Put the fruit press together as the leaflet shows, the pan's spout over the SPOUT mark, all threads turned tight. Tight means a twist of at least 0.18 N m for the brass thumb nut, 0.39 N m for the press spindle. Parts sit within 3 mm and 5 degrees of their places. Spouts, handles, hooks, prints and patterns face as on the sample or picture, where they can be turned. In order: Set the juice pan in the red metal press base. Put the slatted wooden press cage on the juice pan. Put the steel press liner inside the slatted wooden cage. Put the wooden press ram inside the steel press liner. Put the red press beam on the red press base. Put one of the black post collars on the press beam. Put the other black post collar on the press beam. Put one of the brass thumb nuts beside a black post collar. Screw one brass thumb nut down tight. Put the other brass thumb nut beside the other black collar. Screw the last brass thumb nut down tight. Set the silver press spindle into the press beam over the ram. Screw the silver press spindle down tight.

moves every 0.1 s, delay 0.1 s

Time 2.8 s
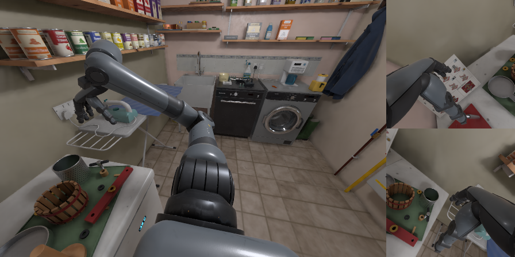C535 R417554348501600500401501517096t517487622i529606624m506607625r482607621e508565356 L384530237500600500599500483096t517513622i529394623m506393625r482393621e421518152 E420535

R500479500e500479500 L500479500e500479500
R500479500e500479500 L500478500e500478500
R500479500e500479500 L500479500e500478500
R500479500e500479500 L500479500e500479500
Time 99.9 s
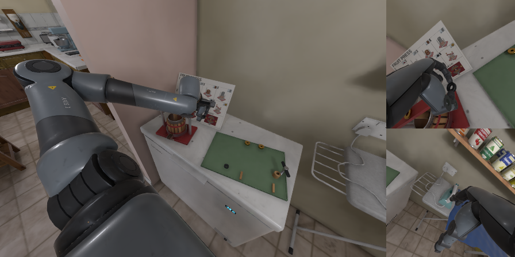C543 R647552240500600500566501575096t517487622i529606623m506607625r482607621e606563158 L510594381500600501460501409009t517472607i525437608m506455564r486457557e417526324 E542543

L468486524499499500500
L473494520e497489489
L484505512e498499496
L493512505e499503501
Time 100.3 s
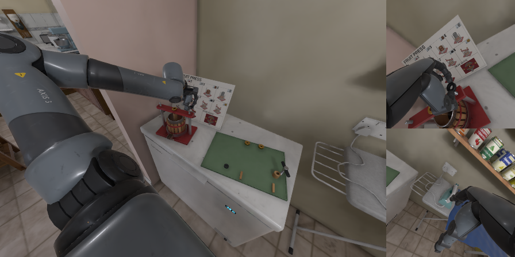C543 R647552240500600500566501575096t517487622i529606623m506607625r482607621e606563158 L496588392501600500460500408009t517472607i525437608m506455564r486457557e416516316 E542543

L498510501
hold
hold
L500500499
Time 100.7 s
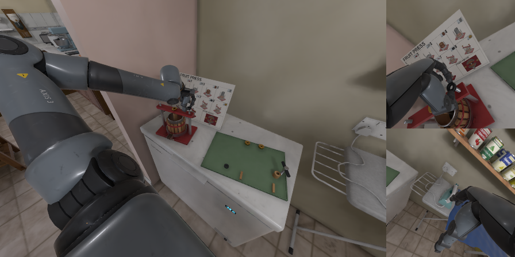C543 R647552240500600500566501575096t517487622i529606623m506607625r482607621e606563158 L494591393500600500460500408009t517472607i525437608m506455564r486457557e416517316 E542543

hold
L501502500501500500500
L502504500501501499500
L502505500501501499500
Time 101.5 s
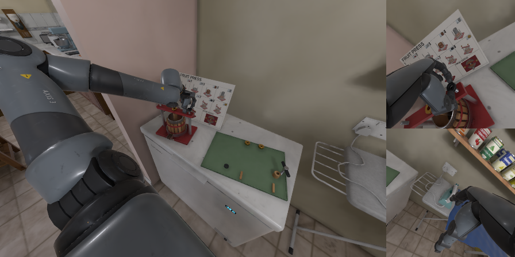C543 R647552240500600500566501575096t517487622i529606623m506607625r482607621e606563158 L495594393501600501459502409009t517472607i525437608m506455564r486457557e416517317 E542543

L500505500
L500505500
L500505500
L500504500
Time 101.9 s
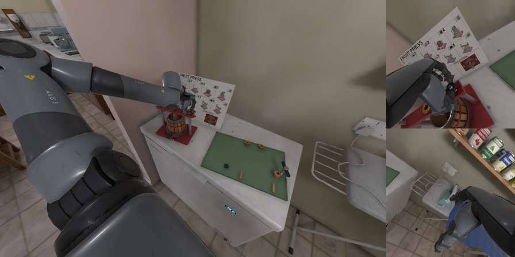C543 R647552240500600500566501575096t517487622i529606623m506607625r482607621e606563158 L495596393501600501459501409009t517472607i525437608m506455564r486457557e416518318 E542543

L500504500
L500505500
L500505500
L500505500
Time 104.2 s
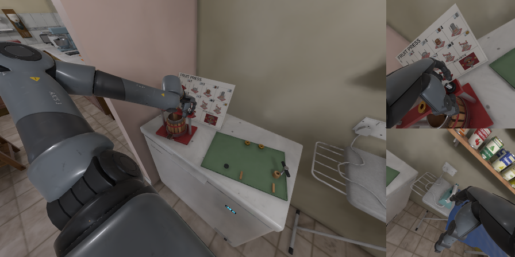C543 R647552240500600500566501575096t517487622i529606623m506607625r482607621e606563158 L495599393501600501459502409021t517479607i526429609m506456568r487459561e416520319 E542543

L500499500t500500501m500501505r500500504
Li500501500m500501504
L500498500r500500502
hold
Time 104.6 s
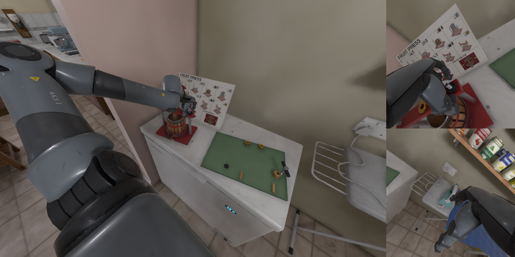C543 R647552240500600500566501575096t517487622i529606623m506607625r482607621e606563158 L495599393501600501459501409021t517480608i526428609m506457574r487460566e416520319 E542543

L500499500
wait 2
L500488499
L503479497500499500500
L516485490500496500500
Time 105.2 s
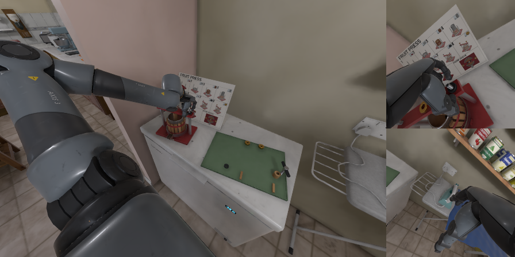C543 R647552240500600499566501575096t517487622i529606623m506607625r482607621e606563158 L495597393501600501459502409021t517480608i526428609m506457574r487460567e416519317 E542543

L530497482500493500500
L537509477500489501500
L540516474500487501500
L541518472500485500500
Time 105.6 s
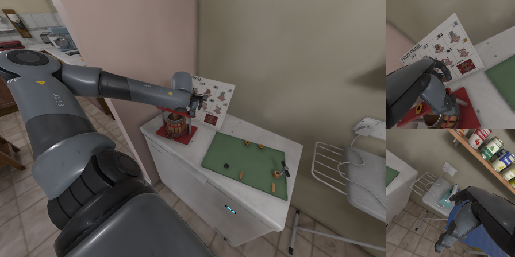C543 R647552240500600500566501575096t517487622i529606623m506607625r482607621e606563159 L506594386501600501470501405021t517480608i526428609m506457574r487460567e417526324 E542543

L539518470500485500500
L536519466500485501500e536550526
L533519463500485501500
L530519460500485501500
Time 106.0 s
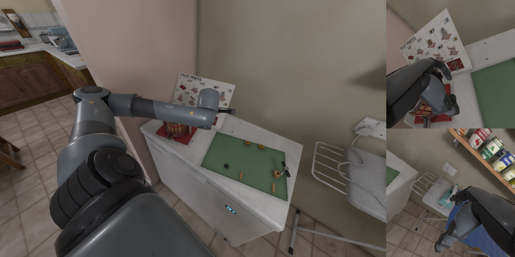C543 R647552240500600499566501575096t517487622i529606623m506607625r482607621e606563158 L524603372501600501492501400021t517480608i526428609m506457574r487460567e430551337 E542543

L526519458500485500500
L521519456499485500500e543532505
L518519455499486501500e542518505
L515520460500489501500e537506505
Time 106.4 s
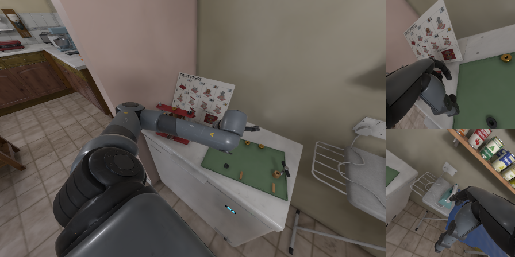C543 R647552240500600499566501575096t517487622i529606623m506607625r482607621e606563158 L535611354501600501516501401021t517480608i526428609m506457574r487460567e449568342 E542543

L512522468500492500500e529503503
L508527478499496500500e520500502
L504530487e512502500
L502526494e505506498
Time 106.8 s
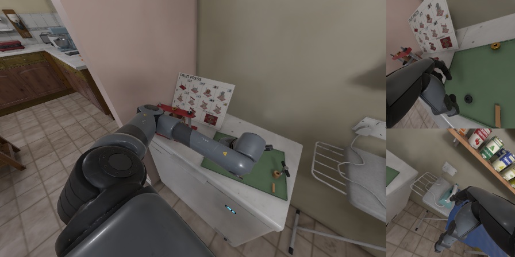C543 R647552240500600500566501575096t517487622i529606623m506607625r482607621e606563159 L541621339500600501528501404021t517480608i526428609m506457574r487460567e462570344 E542543

L500520498e501506498
L500511500
L500503500
hold
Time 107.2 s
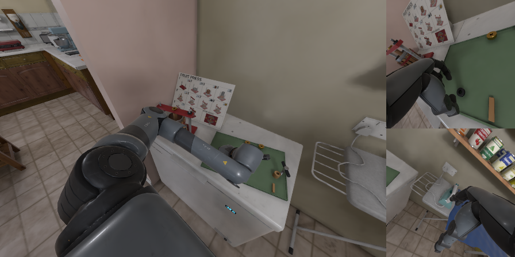C543 R647552240500600500566501575096t517487622i529606623m506607625r482607621e606563158 L542630338500600501528501404021t517480608i526428609m506457574r487460567e464572343 E542543

hold
L500509500500499499500
L500519499
L500521499
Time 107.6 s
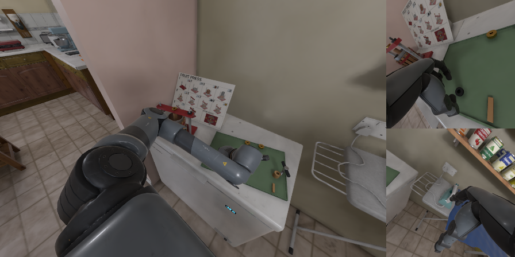C543 R647552240500600500566501575096t517487622i529606623m506607625r482607621e606563158 L542633338501600501528500404021t517480608i526428609m506457574r487460567e464573343 E542543

L499519500
L500515500
L500512500
hold
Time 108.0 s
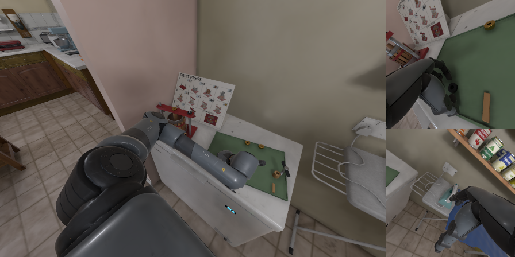C543 R647552240500600500566501575096t517487622i529606623m506607625r482607621e606563158 L542641337501600501528501404021t517480608i526428609m506457574r487460567e464576341 E542543

L500502500
L500500500
hold
hold
L500501500
L500502500t501500500
L500500500
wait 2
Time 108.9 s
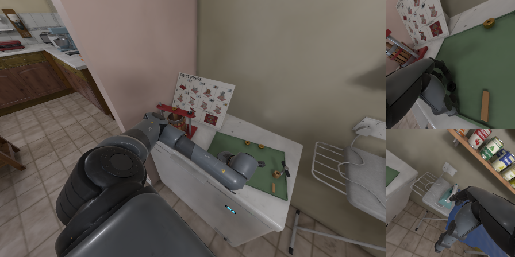C543 R647552240500600500566501575096t517487622i529606623m506607625r482607621e606563158 L542642337501600501528500404021t517479608i526428609m506457574r487460567e464577341 E542543

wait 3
Lt500499500i500501500
Lt500495500i500505500
hold
Li500505500
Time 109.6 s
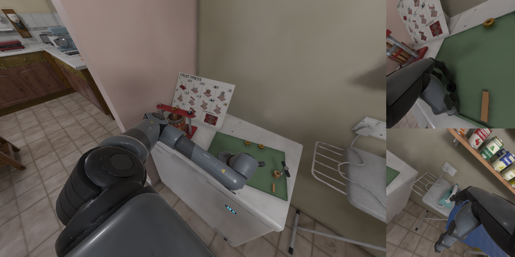C543 R647552240500600500566501575096t517487622i529606623m506607625r482607621e606563158 L542642337501600501528500404017t518477608i526431609m506457574r487460567e464577341 E542543

Li500505500
Lt500498500i500504500
Li500505500
Lt500497500i500505500
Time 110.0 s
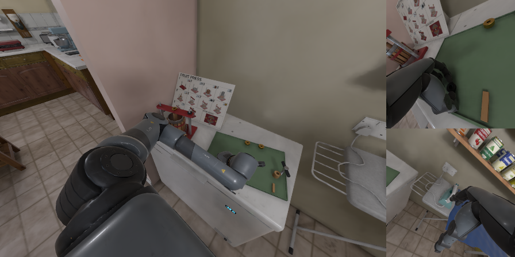C543 R647552240500600500566501575096t517487622i529606623m506607625r482607621e606563158 L542642337501600501528500404011t518474608i525437609m506457574r487460567e464577341 E542543

Li500500501
Lt500499499i500501499
Lt500496498i500503498m500500498r500500497
Lt500494497i499506496m500500497
Lr500500497
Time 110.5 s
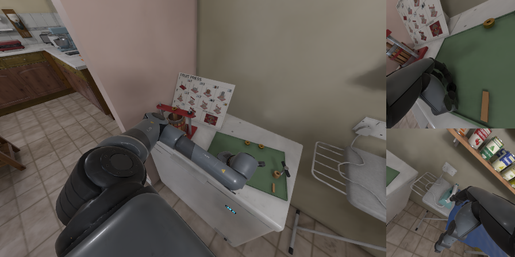C543 R647552240500600500566501575096t517487622i529606623m506607625r482607621e606563158 L542642337501600501528500404009t517472607i525438609m506457573r487460565e464577341 E542543

Lt501494498i500507497m500500497r500500497
Lm500500497r500500497
Lm500500497r500500497
Lm500500497r500500497
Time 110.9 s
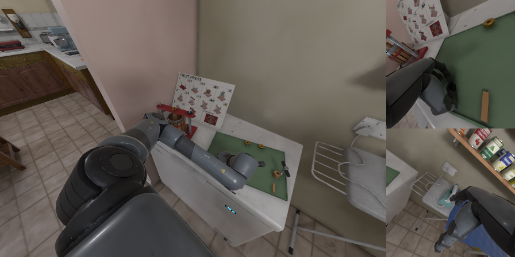C543 R647552240500600500566501575096t517487622i529606623m506607625r482607621e606563158 L542642337501600501528501404008t517471607i525438609m506456570r487460561e464577341 E542543

hold
L500492500m500500497r500499497
L499481500
L498470501
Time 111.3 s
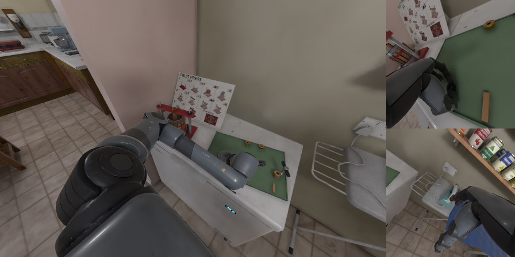C543 R647552240500600500566501575096t517487622i529606623m506607625r482607621e606563158 L542639337501600501528500404008t517471607i525438609m506456566r487459558e464577341 E542543

L498462503m500499498r500499499
L495459506e495471510
L492459510e492465510
L488461515e483471506
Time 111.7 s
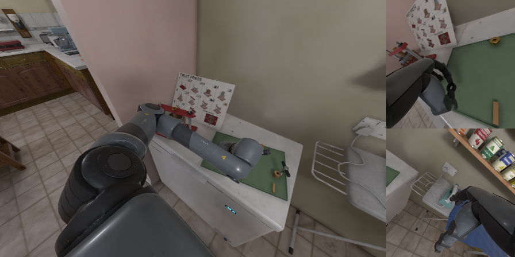C543 R647552240500600500566501575096t517487622i529606623m506607625r482607621e606563158 L540623339501600501528501404008t517471607i525438609m506456564r487458557e462569344 E542543

L484465520e477473503
L479469526500501500500
L475472531500502500500
L472475534499502501500
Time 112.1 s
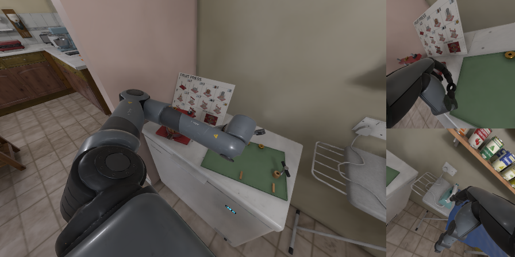C543 R647552240500600500566501575096t517487622i529606623m506607625r482607621e606563158 L532608349501600501527500404008t517471607i525438609m506455564r487458557e452556345 E542543

L471477537500502501500
L471479537500503500500
L470480536
L468481536500502500500
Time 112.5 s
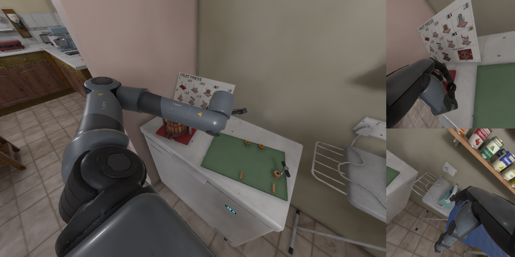C543 R647552240500600500566501575096t517487622i529606623m506607625r482607621e606563158 L519598365501600500524500403008t517471607i525438609m506455564r487458557e435544340 E542543

L466482536501502500500
L464485534501502500500
L462487532500503500500
L460488531
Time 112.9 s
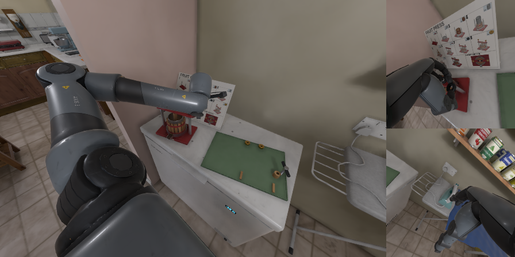C543 R647552240500600500566501575096t517487622i529606623m506607625r482607621e606563158 L504590381500600500520500402008t517471607i525438609m506455564r487458557e422532330 E542543

L458490530500502500500
L457493528500502500500
L456495527500502500500
L455497526500503500500
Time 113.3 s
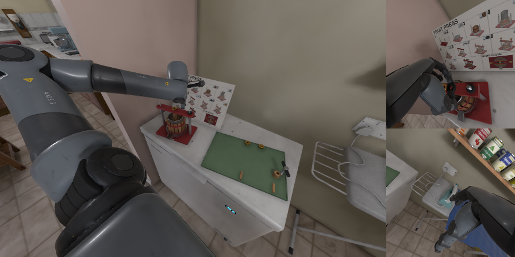C543 R647552240500600500566501575096t517487622i529606623m506607625r482607621e606563158 L485586394500600499517499401008t517471607i525438609m506455564r487458557e415521319 E542543

L454498525
L454498524501502500500
L455498524501502500500
L460502521500502500500
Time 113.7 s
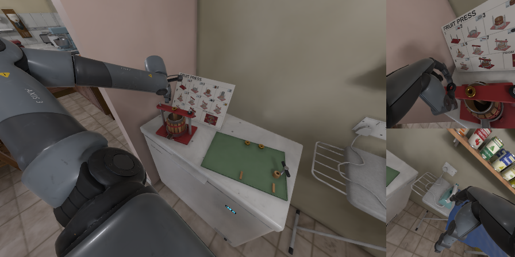C543 R647552240500600500566501575096t517487622i529606623m506607625r482607621e606563158 L464585405500600500513500401008t517471607i525438609m506455564r487458557e413514311 E542543

L467506518
L478511512t501495499i499508496r500499500
L491516505501500500500
L498512501
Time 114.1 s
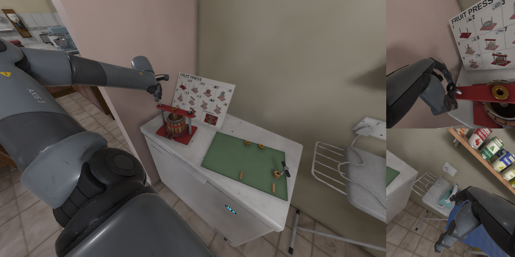C543 R647552240500600500566501575096t517487622i529606623m506607625r482607621e606563158 L452589411500600499511499401009t517472607i525438609m506455564r486458557e413514310 E542543

L500504499
L500500499
hold
hold
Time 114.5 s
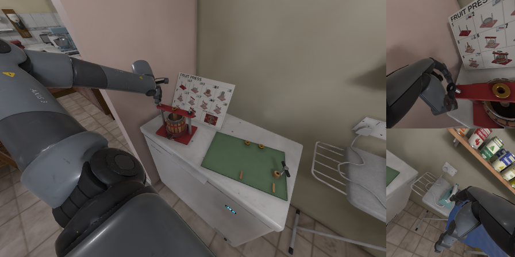C543 R647552240500600500566501575096t517487622i529606623m506607625r482607621e606563158 L452591411500600500511500401009t517472608i525439609m506455564r486457557e413514310 E542543

L501501500501500500500
L502503500502500500500
L501505499
L501506499501500500500
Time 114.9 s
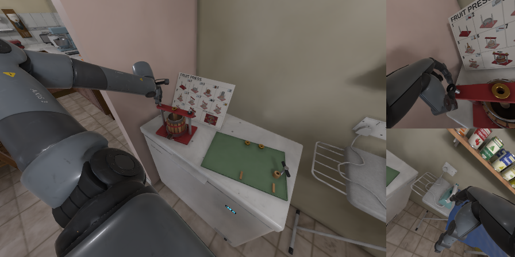C543 R647552240500600500566501575096t517487622i529606623m506607625r482607621e606563158 L452592411500600502511502401008t517472608i525439609m506455564r486457557e413514310 E542543

L500506499
L500506499
L500500500
Lt502494497
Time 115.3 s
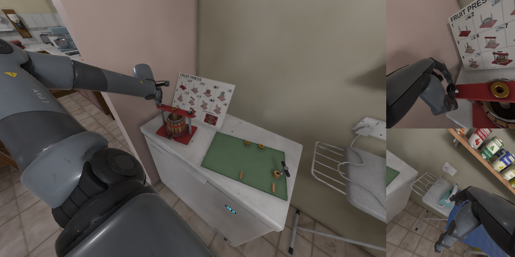C543 R647552240500600500566501575096t517487622i529606623m506607625r482607621e606563159 L452593412500600503511503401009t517472608i525439608m506455564r486457557e413514311 E542543

hold
hold
hold
hold
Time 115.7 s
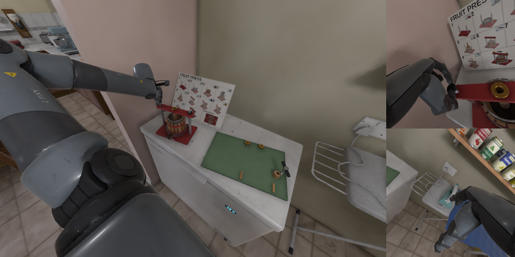C543 R647552240500600500566501575096t517487622i529606623m506607625r482607621e606563158 L452593411500600502511502401008t518472608i525439609m506455564r486457557e413514310 E542543

L500495500
L500492499
L500493499
hold
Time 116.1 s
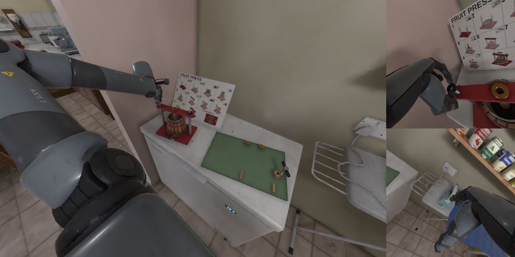C543 R647552240500600500566501575096t517487622i529606623m506607625r482607621e606563158 L452591411500600502511502401008t518472608i525439609m506455564r486457557e413514310 E542543

hold
hold
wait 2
L500502501503501500500
L500504501505501500500
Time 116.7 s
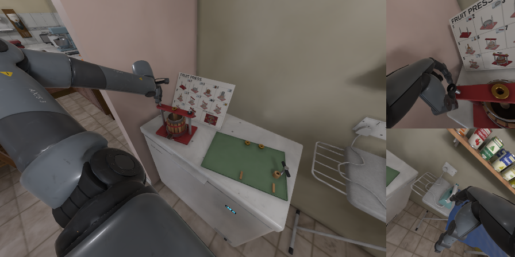C543 R647552240500600500566501575096t517487622i529606623m506607625r482607621e606563158 L452590411500600502511502401008t518472608i525439609m506455564r486457557e413514309 E542543

L500505500504500500500
L500505499
L501505500501500499500
L500505500
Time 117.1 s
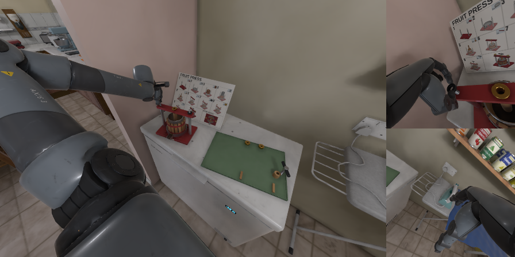C543 R647552240500600500566501575096t517487622i529606623m506607625r482607621e606563158 L452592412500600508510508401008t518472608i525439609m506455564r486457557e413513309 E542543

L500505500
L500505500
L500506500
L500506500
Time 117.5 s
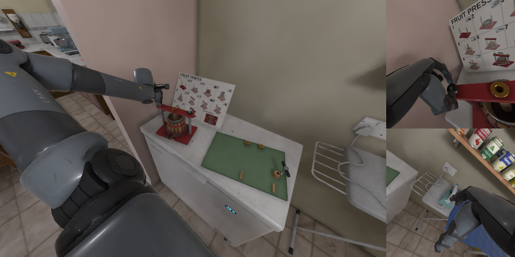C543 R647552240500600500566501575096t517487622i529606623m506607625r482607621e606563158 L452595412501600508510508401008t518472608i525439609m506455564r486457557e413514310 E542543

L500505500
L500505500
L500506500
L500505500
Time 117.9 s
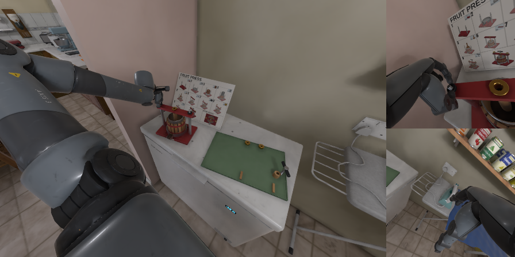C543 R647552240500600500566501575096t517487622i529606623m506607625r482607621e606563158 L453597412501600508510508401008t518472608i525439609m506455564r486457557e413515311 E542543

L500503500
hold
hold
Lt500496499i499505498
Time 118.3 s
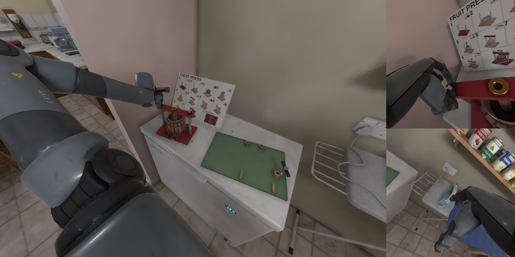C543 R647552240500600500566501575096t517487622i529606623m506607625r482607621e606563159 L452598412501600509510509401008t518472608i525439608m506455564r486457557e413515311 E542543

Lt500498499i500502499
Lt500501500i500499500
Li500498500
Lt500503500i500498500
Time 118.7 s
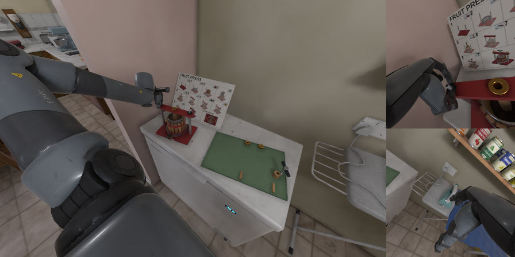C543 R647552240500600500566501575096t517487622i529606623m506607625r482607621e606563159 L452598412501600509510509401009t518472608i525438608m506455564r486457557e413515311 E542543

Lt500503500i500497500
L500500500t500507501i501493500m500500502r500501501
Lt500509501i501492501m500501505r500501505
Lt500508500m500501507r500503507
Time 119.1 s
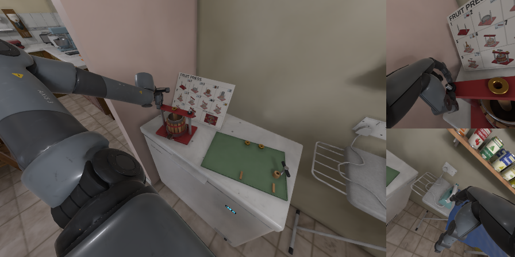C543 R647552240500600500566501575096t517487622i529606623m506607625r482607621e606563158 L452598412501600508510508401014t518475608i526435608m506455564r486457557e413515311 E542543

Lt499506500m500501507r500502507
Lm500500506r500501505
Lt500498500i500499500r500500503
L500499500t500496500
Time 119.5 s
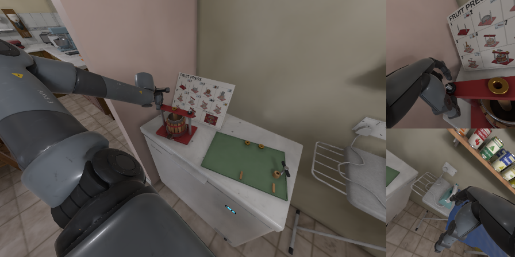C543 R647552240500600500566501575096t517487622i529606623m506607625r482607621e606563158 L452599412501600508510508401025t517484608i526429609m506457573r487460565e413515311 E542543

L500498500r500500501
L500497500
hold
hold
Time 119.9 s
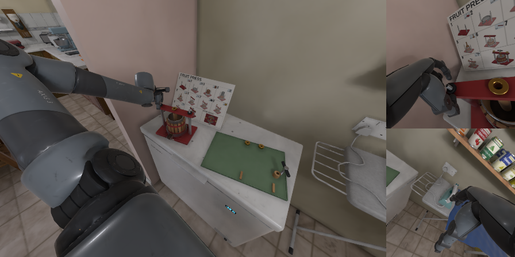C543 R647552240500600500566501575096t517487622i529606623m506607625r482607621e606563158 L452598412501600508510508401022t517480608i526428609m506456574r487460566e413515311 E542543

hold
L500490500
L500481500
L500479499
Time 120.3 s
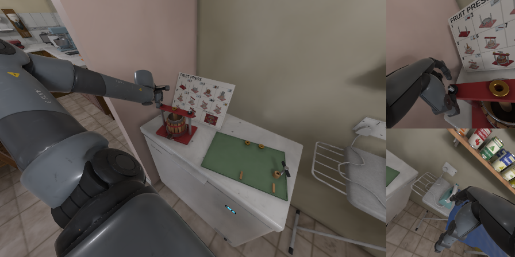C543 R647552240500600499566501575096t517487622i529606623m506607625r482607621e606563158 L453595412501600508510508401022t517480608i526428609m506456574r487460566e413514310 E542543

L500482499
L500490500
L500497501
hold
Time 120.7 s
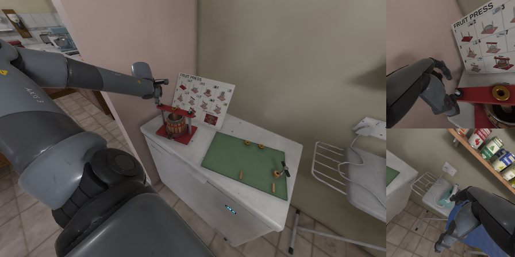C543 R647552240500600500566501575096t517487622i529606623m506607625r482607621e606563159 L452589412501600508510508401022t517480608i526428609m506456574r487460566e412512308 E542543

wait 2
Lt500501503i500497506
Lt500510511i501486513
Lt499523515i502475515
Lt500528511i502472508
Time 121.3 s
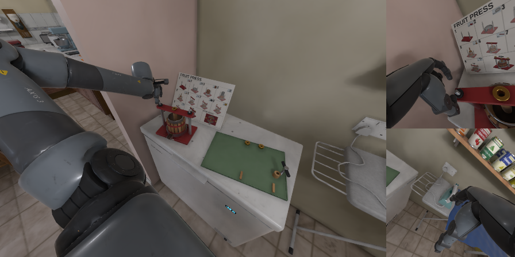C543 R647552240500600500566501575096t517487622i529606623m506607625r482607621e606563158 L452589412501600508510508401026t517482612i527423616m506456574r487460566e412512308 E542543

Lt500523503
hold
Lt500505499
hold
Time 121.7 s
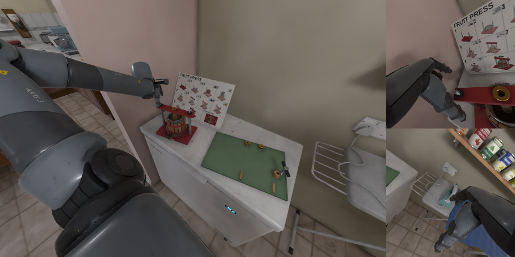C543 R647552240500600500566501575096t517487622i529606623m506607625r482607621e606563158 L452589412501600508510508401069t517511622i529395624m506456574r487460566e412512308 E542543

Lt500501500
hold
hold
L502493499t500494502i499506501
L505483498t500489502i499511501
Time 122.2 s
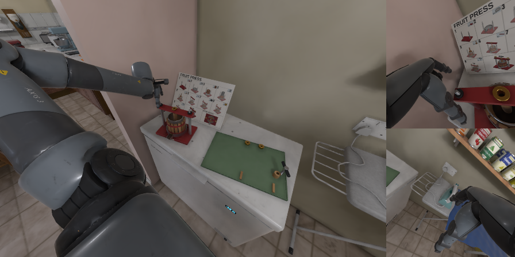C543 R647552240500600500566501575096t517487622i529606623m506607625r482607621e606563158 L453589412501600508510508401071t517513622i529395624m506456574r487460566e412512308 E542543

L516480495500501501500t500489502i499511501
L532484490t500488500i499512500
L543490487499501500500t500490500i499511500
L548493486499502500500t500491500i499511500
